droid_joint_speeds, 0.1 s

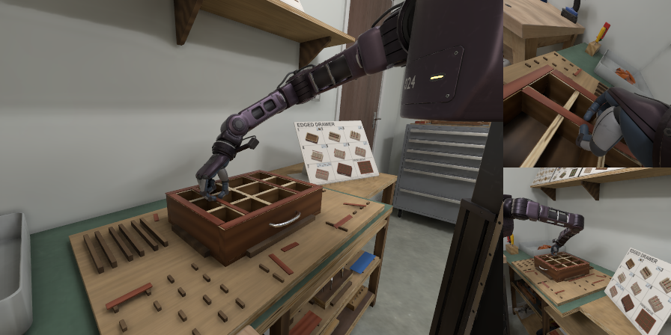R joints 70 57 -100 97 98 -31 -19, 465 -162 101, -14 12 -98, 65 76 0, 4, tips 14 25 91, 16 45 92, 5 38 52, -8 36 47, -18 35 43. Torso joints 731. Base. Camera 311 354 322, 12 -96 -25, -99 -13 0

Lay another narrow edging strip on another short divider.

[-0.04, -0.02, 0.01, -0.05, 0.01, 0.02, -0.04, 0.99, 0.000, 0.000, 0.000, 0.000, 0.000, 0.000, 0.000, 0.000, 0.000, 0.000, 0.000, 0.000, 0.000, 0.000, 0.000, 0.000, 0.000, 0.000, 0.00]
